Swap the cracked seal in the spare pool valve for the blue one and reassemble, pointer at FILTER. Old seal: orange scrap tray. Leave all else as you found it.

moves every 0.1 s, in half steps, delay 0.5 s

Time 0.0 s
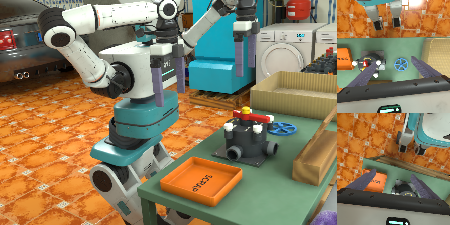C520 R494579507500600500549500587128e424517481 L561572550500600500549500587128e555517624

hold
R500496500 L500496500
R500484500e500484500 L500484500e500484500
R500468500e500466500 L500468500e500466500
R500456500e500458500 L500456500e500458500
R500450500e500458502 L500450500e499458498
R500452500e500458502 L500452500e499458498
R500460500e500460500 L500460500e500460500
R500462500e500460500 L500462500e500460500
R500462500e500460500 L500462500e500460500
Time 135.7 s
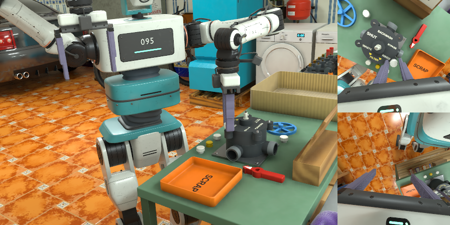C520 R437554501500600500592500539128e365491523 L536602497500600500480500402035e583531556

L500500500500594500465e500502500
L500500500500562500500
L500500500500526500500
L500502500500502500500
L500502500500486500500
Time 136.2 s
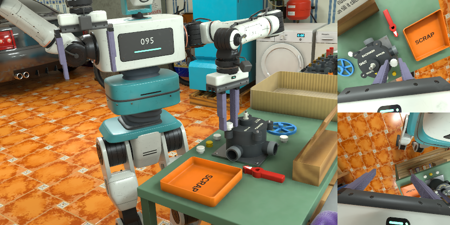C520 R436554501500600500592500539128e365491523 L536602497500600500413500452035e583533556

L500500500500450500500
L500500500500412500500
L500500500500394500500e500490502
L500500500500390500500
L500500500500390500500
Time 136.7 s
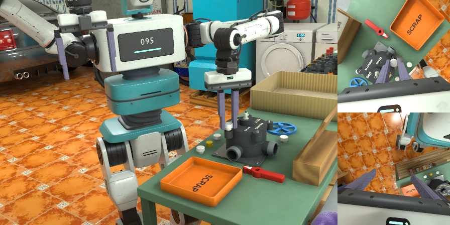C520 R436554501500600500592500539128e365491523 L536602497500600500401500483025e583534555

L500500500500392500500e500490502
L500500500500392500500
L500500500500390500500
L500500500500390500500e500490502
L500500500500392500500
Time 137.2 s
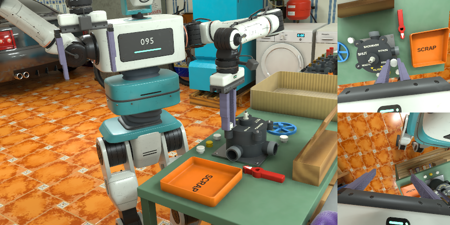C520 R436554501500600500592500539128e365491523 L536602497500600500457500410025e583532556

L500500500500392500500e498488501
L500500500500390500500
L500500500500390500500
L500500500500392500500e498486501
L500500498500392500500
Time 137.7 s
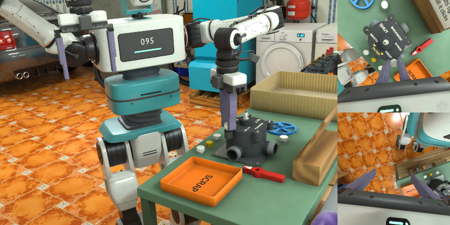C520 R437554501500600500592500539128e365491523 L536602497500600500547500412025e583530556

L500500498500390500500
L500500498500390500500e498488501
L500500498500392500500
L500500500500392500500
L500500500500390500500e496486501
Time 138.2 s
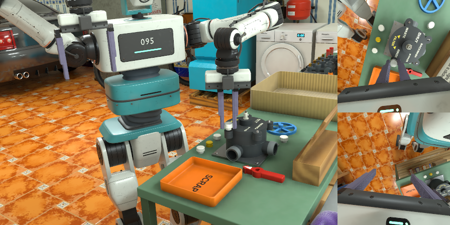C520 R436554501500600500592500539128e365491523 L536602497500600500600500507025e582526556

L500500500500390500500
L502500500500392500500e495482503
L502500500500392500500
L502500500500398500510
L502500500500436500500
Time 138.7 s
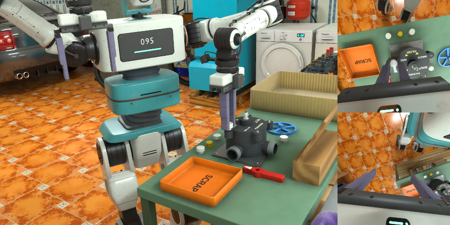C520 R437554501500600500592500539128e365491523 L536602497500600500544500590025e581523556

hold
hold
hold
hold
hold
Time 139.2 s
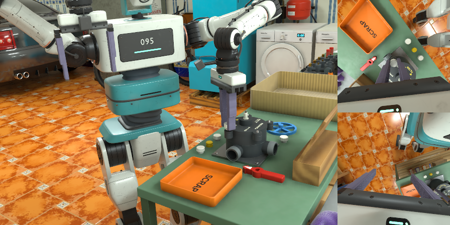C520 R436554501500600500592500539128e365491523 L536602497500600500460500592025e580520556

hold
L498502500500546500500e500500500
L498502500500592500500
L500500500500608500500
L502500500500608500500
L500500500500608500500e502510499
L500500500500610500500
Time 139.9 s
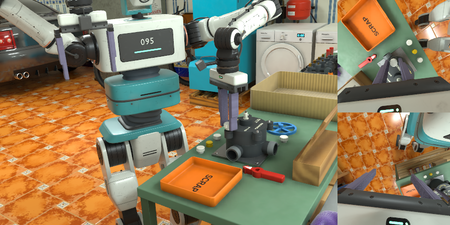C520 R437554501500600500592500539128e365491523 L536602497500600500461500592035e580520556

L498500500500610500500
L500500500500608500500e502510499
L500500498500608500500
L500500500500608500500
L500500500500610500500e502506500
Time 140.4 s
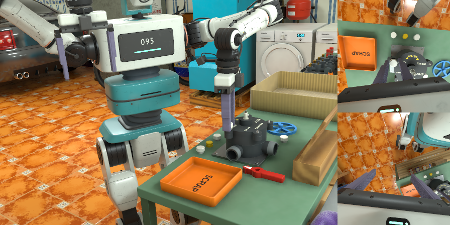C520 R437554501500600500592500539128e365492523 L536602497500600500550500587035e581524556

L500500500498610500500
L500500500498608500500
L502500500500608498500
L500500500500608498500e500506498
L498500500500610500500
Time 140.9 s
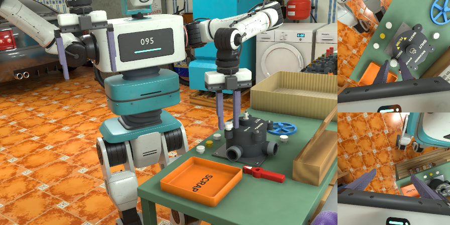C520 R436554501500600500592500539128e365491523 L536602497499600500600501490035e582527556

L500500500500610500500
L502500500500608500500e503506503
L500500500500608500500
L498500500500608500500
L500502500500610500500e500502500
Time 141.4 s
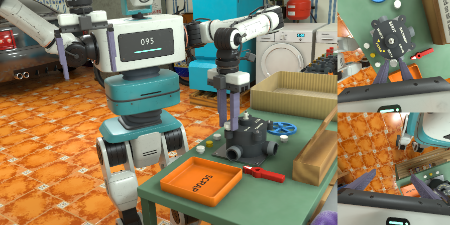C520 R437554501500600500592500539128e365491523 L536602497500600500541500409035e583530556

L500500500498610500500
L500498500498608500500
L500500500500602500465
L500502500500566500500
L500500500500526500500
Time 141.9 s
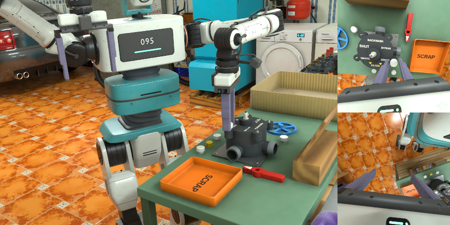C520 R436554501500600500592500539128e365492523 L536602497500600501442500419035e583532556

L500500500500504500500
L500500500500488500500
L500500500500452500500e498490500
L500500500500416500500
L500500500500402500500
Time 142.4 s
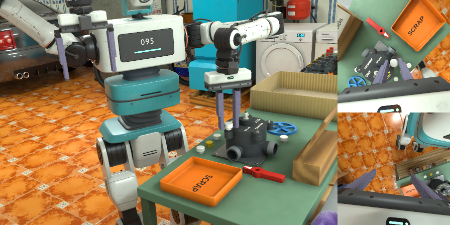C520 R437554501500600500592500539128e365492523 L536602497500600500401500487035e583535556

L500500500500400500500e498490500
L500500500500400500500
L500500500500400500500
L500500500500400500500e500492502
L500500500500400502500
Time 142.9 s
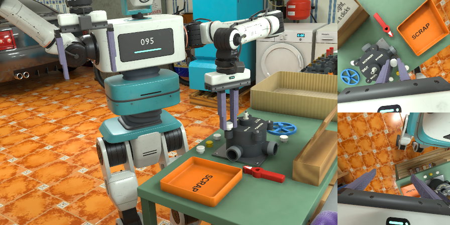C520 R436554501500600500592500539128e365491523 L536602497500600500416500446025e583533556

L500500500500398502500
L500500500500398500500e500490502
L500500500500400500500
L500500500500400500500e498488501
L500500500500400500500
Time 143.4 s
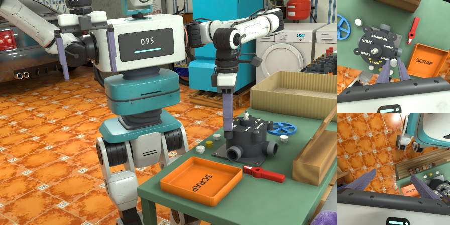C520 R436554501500600500592500539128e365491523 L536602497500600500496500400025e583531556

L500500500500398500500
L500500500500398500500e500490502
L500500500500400500500
L500498500500400500500e498486501
L500498500500400500500
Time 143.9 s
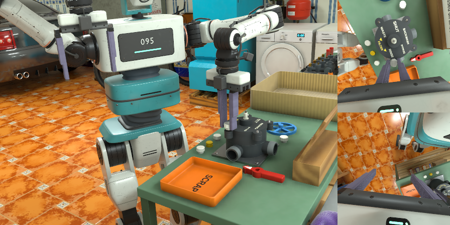C520 R436554501500600500592500539128e365492523 L536602497500600500580500440025e582529556

L500496500500400500500
L500496500500400500500e497484503
L500496500500398500500
L500494500500398500500
L500494500500400500500e495482503
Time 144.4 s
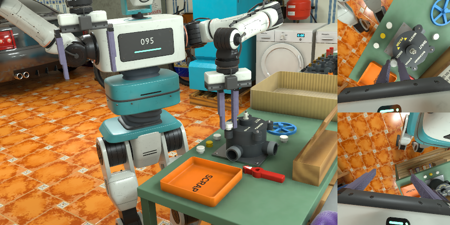C520 R436554501500600500592500539128e365491523 L536602497500600500595500532025e581526556

L500492500500400500500
L500498500500400500500
L500502500500406500500
L500502500500442500500
L500500500500480500500e498490501
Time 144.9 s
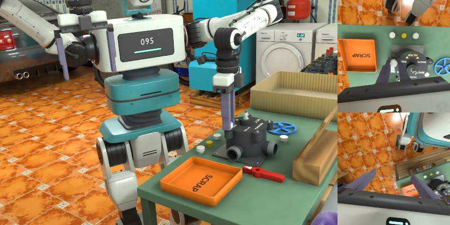C520 R437554501500600500592500539128e365491523 L536602497500600500528500596025e580522556

hold
hold
L496486501500504500500
L485476502500506500500
L460486504500514500500
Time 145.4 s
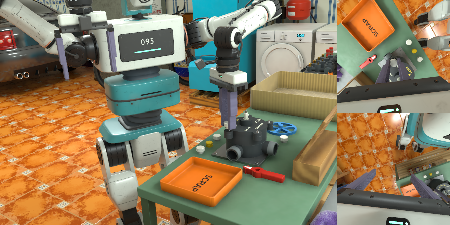C520 R437554501500600500592500539128e365491523 L536601497500600500456500590025e579519556

L434508508500524500500
L416530507500532500500
L411548508500536500500
L424568507500538500500e462526455
L443584506500538502500e469534461
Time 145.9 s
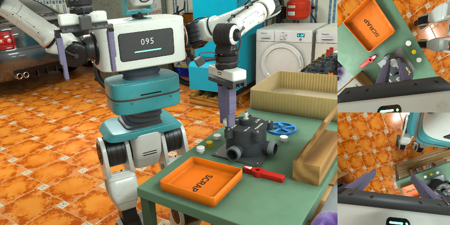C520 R437554501500600500592500539128e365491523 L534598497500600500459500591025e578518555

L464586503500534502500
L481576501500528502500
L494556500500518500500
L500534500498508500500
L500516500
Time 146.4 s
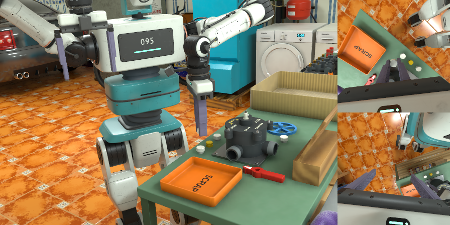C520 R436554501500600500592500539128e365491523 L514608499501600500487500599025e569521545

L500506500500500500517
hold
hold
hold
hold
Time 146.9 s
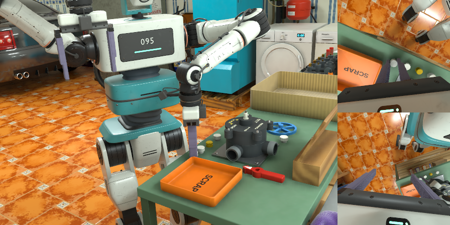C520 R437554501500600500592500539128e365491523 L508626500500600500509500600025e566531540

hold
hold
hold
L500480500
L502456500500502500494
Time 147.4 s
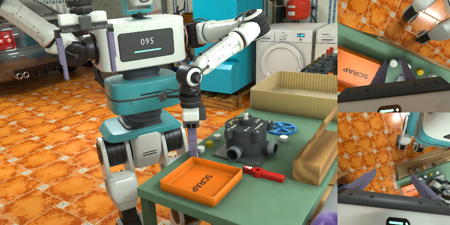C520 R436554501500600500592500539128e365491523 L508627500500600500509500600042e566532540

L512434501500504500500
L526420504500508500500e523456531
L543418509500516500500e535458542
L559424511500522500500e542470548
L569432511502526500500e544478553
L576440511502530500500e542484554
L580444512500532498500
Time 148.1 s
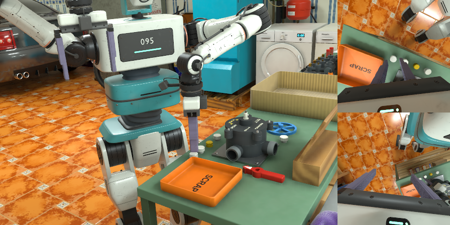C520 R436554501500600500592500539128e365491523 L510616500500600500511500599042e567527542

L583450515500532498500
L583458515500530498500
L581468512500526498500
L567488511500522498500
L549510508500518500500
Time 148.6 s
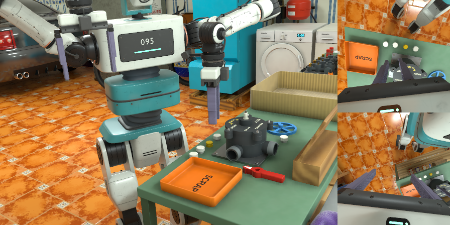C520 R437554501500600500592500539128e365492523 L531595503500600500538501593036e581519559

L528532505502510500500e511512513
L512544501500504498500
L504542499
L500534500
L500518500
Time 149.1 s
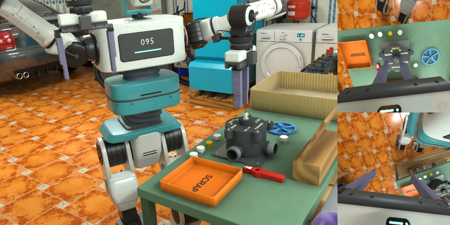C520 R437554501500600500592500539128e365492523 L550589507499600499558501581036e589521571

hold
L500500500
L500500500500500500464
hold
hold
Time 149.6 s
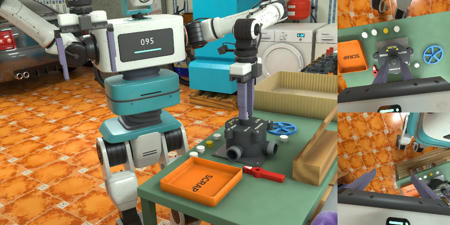C520 R437554501500600500592500539128e365492523 L552599507500600500560500580036e590524571

hold
hold
hold
hold
hold
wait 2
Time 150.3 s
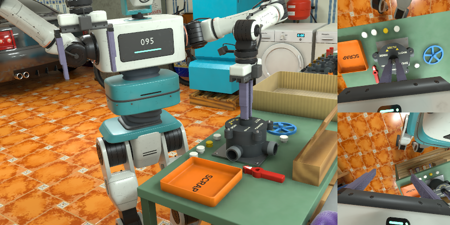C520 R437554501500600500592500539128e365492523 L552599507500600500560500580013e590525571

L500482500
L500466500
L498456500
L500454502
L500452502
L501456511500498500500
L503464536500496500500e508482533
L506474566500494500500e519490556
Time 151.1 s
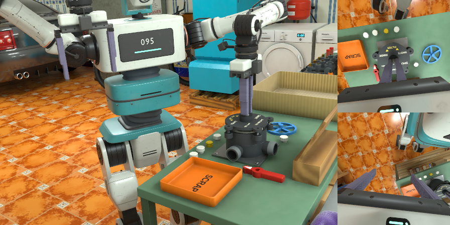C520 R437554501500600500592500539128e365492523 L552593507500600500560500580013e590523572

L510486589500490500500e526506575
L509498601502486500500e528516585
L509508603502486500500e525524589
L509516601502484500500e521532590
L510534591502484500500e514540582
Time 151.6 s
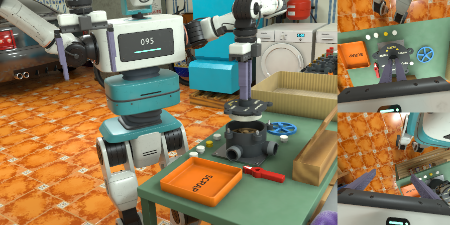C520 R436554501500600500592500539128e365491523 L553583515500600499558500582013e592519579

L509556577502484500500e510546575
L506576557502484500500
L502588540502486500500
L502586525502490500500
L501572513500492500500
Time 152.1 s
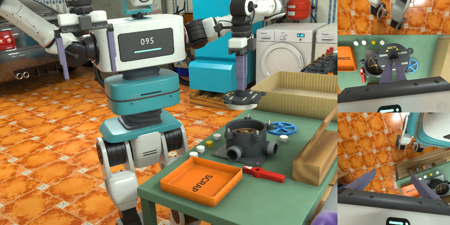C520 R437554501500600500592500539128e365491523 L555585540500600499547501588013e597524599

L499550504
L500530500500498500500
L500514500
L500506500500500500523
hold
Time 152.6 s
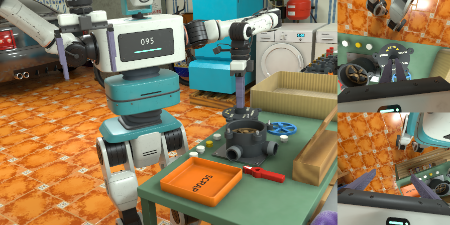C520 R437554501500600500592500539128e365491523 L556609552500600500534500594013e599538614

hold
hold
hold
hold
hold
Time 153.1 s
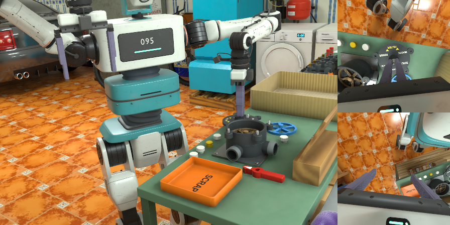C520 R436554501500600500592500539128e365491523 L556613552500600500534500594013e599539614

hold
L500478500
L499456498
L497450487
L497454472502500500503e502470469
L496462443e499458438
L493470414e495454412
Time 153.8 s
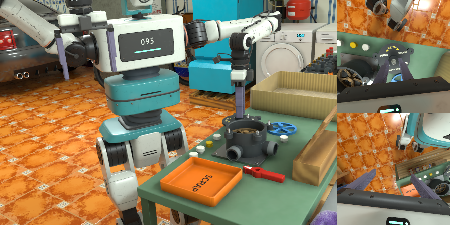C520 R437554501500600500592500539128e365491523 L556613552500600500534500594036e599538614

L489480398
L489488396
L489496396
L489504398
L492520411e475496428
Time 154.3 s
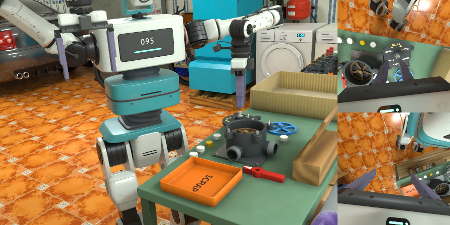C520 R437554501500600500592500539128e365491523 L555601543500600500534500594039e599529601

L495534431e479506443
L498544460e490514466
L500550484e499518487
L500548498
L502538500498500500500
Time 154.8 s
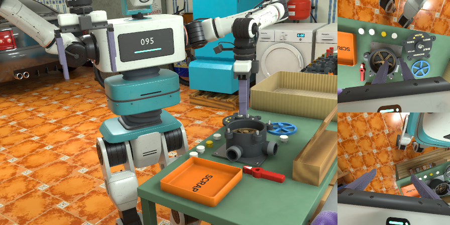C520 R436554501500600500592500539128e365491523 L552599514500600501534499594039e592525575

L500520500
hold
hold
L502500500500500500461
hold
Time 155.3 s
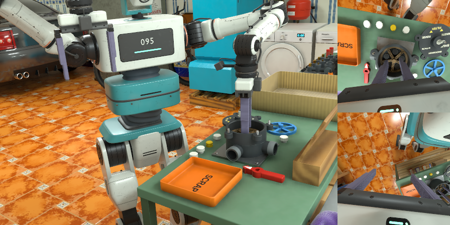C520 R437554501500600500592500539128e365492523 L552610507500600501534499594039e590528569

hold
hold
hold
hold
hold
hold
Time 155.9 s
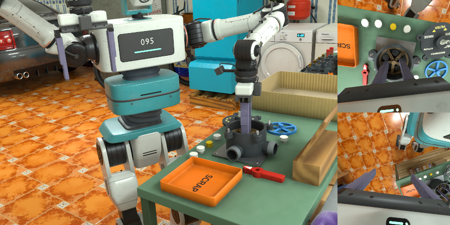C520 R437554501500600500592500539128e365492523 L552613507500600500534500594029e591530569

L500484500
L500468500
L498452500
L498438500
L497436497
L494440492
L477452478e481476477
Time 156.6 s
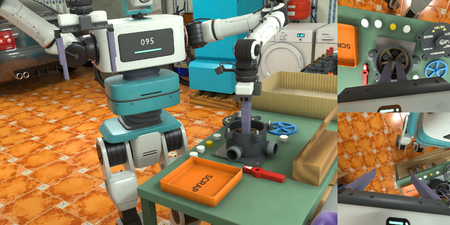C520 R437554501500600500592500539128e365492523 L552612507500600500534500594015e591529569

L460476461e468478455
L444492443e456484437
L435502432
L430508426
L430512426
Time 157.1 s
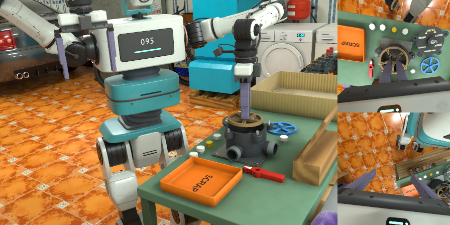C520 R437554501500600500592500539128e365491523 L549596504500600500534500594015e589523568

L430516426
L430522426e425514438
L433532429
L438542435
L452554446
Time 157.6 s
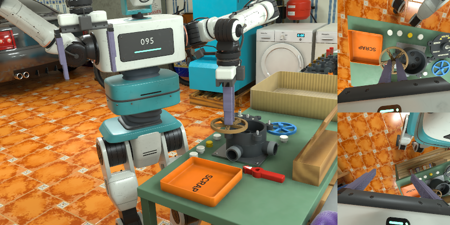C520 R437554501500600500592500539128e365491523 L532596486500600501534499594015e573522548

L465560460
L481552477
L494538492
L500520498
hold
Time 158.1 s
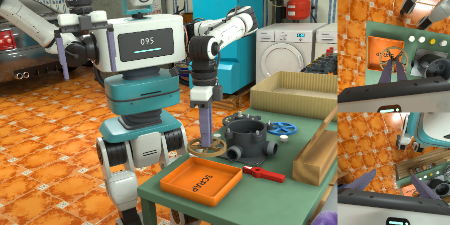C520 R436554501500600500592500539128e365491523 L514606468500600501534499594015e551530532

hold
hold
L500514500
L500528500e498508500
L500536500
